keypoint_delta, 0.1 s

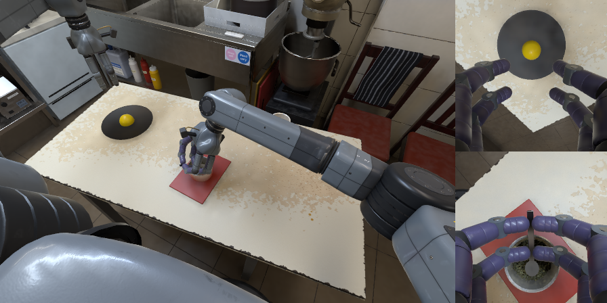R -132 605 414, -51 83 -22, -40 0 92, 2, tips 22 -11 156, 22 11 156, -22 11 156, -22 -11 156. L -443 456 703, 0 100 0, 54 0 -84, 56, tips 22 38 176, 22 -38 176, -22 -38 176, -22 38 176. Camera 676, 0 78 62, 100 0 0

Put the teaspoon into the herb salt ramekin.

R500505500497501505501500496t500501499i500498498m500497498r500503499 L500500500498500504502500496t500501500i500500500m500500500r500500500
